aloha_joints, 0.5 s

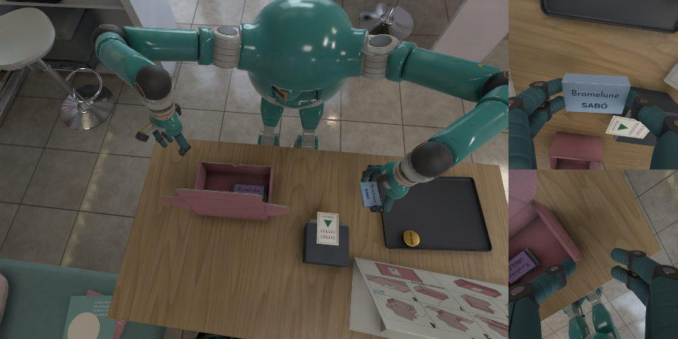R joints 144 98 -80 116 -71 105 -10, 440 -327 194, 15 -10 -98, -50 -86 1, 40, tips 0 -29 145, 12 28 147, -12 28 146. L joints 134 86 -84 106 -64 87 59, 497 232 126, 2 -17 -98, 99 16 -1, 66, tips 0 44 145, 12 -39 146, -12 -39 146. Torso joints 327. Base. Camera 754 -22 891, -36 -10 -93, -12 99 -5
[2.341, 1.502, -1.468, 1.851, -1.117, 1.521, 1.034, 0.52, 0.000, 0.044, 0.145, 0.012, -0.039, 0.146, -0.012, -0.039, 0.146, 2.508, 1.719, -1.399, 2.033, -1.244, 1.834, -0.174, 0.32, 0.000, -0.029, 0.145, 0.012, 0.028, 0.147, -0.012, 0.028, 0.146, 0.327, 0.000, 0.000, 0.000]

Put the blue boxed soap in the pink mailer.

[2.426, 1.212, -1.468, 1.872, -1.110, 1.493, 1.262, 0.40, 0.000, 0.035, 0.144, 0.012, -0.030, 0.145, -0.012, -0.032, 0.146, 2.509, 1.721, -1.398, 2.033, -1.244, 1.834, -0.175, 0.32, 0.000, -0.029, 0.145, 0.012, 0.028, 0.147, -0.012, 0.029, 0.147, 0.327, 0.000, 0.000, 0.000]
